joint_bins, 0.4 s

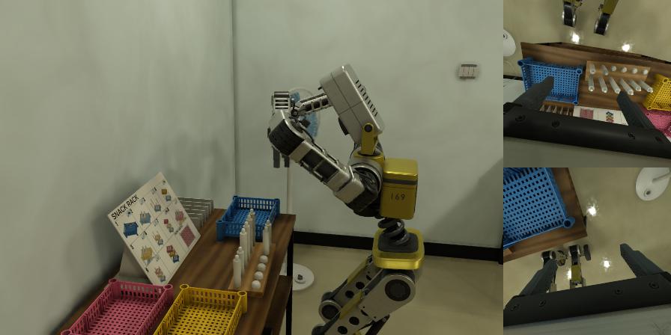R joints -21 132 28 113 -53 77 -143, 376 -279 244, 0 0 -100, 0 -100 0, 110. L joints 133 24 -93 99 -49 98 -104, 337 55 353, 0 0 -100, 0 100 0, 110. Torso joints 327. Base. Camera -43 1649 867, 28 -91 -32, -96 -29 -1

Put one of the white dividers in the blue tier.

128 128 128 128 128 128 128 255 128 128 128 128 128 128 128 255 128 128 128 81
